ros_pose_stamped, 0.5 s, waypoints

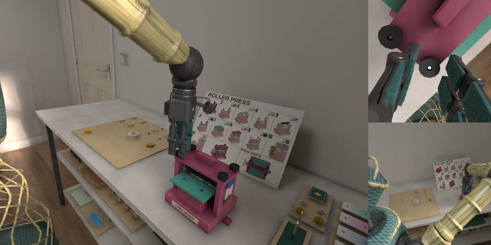R 789 -374 179, 0 0 -100, -58 -82 0, 36. Base. Camera 634 -856 442, 30 89 -35, 95 -29 7
pose: {position: {x: 0.7894, y: -0.3742, z: 0.1790}, orientation: {x: 0.953, y: -0.304, z: -0.002, w: 0.001}}
gripper: {position: 0.0363}
base: {forward: 0.0000, left: 0.0000, turn_left: 0.000}

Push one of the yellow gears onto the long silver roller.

pose: {position: {x: 0.7824, y: -0.3020, z: 0.2035}, orientation: {x: 0.997, y: -0.074, z: 0.016, w: -0.001}}
gripper: {position: 0.0583}
base: {forward: 0.0001, left: 0.0000, turn_left: 0.000}
